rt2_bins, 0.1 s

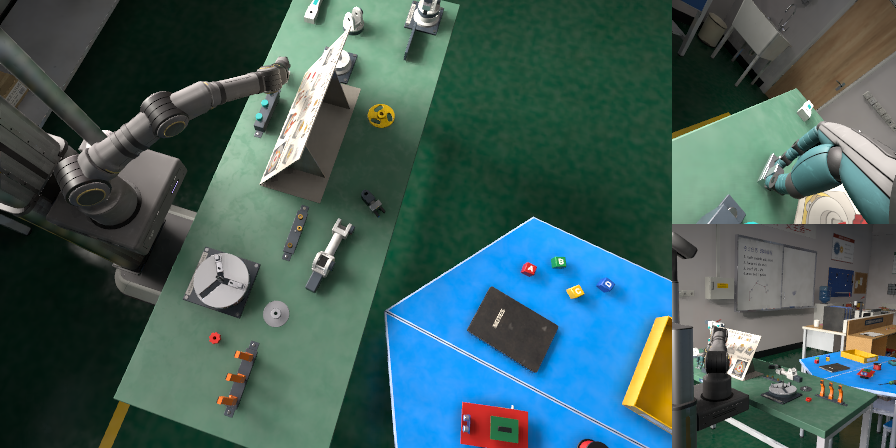R 346 579 25, -2 17 -99, -10 98 17, 2, tips 13 30 105, 13 51 106, 5 37 62. Base. Camera 789 -223 1212, -10 30 -95, 95 31 0

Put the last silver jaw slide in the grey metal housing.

0 128 128 129 128 128 128 255 128 129 128 128 127 128 128 128 128 128 128 128
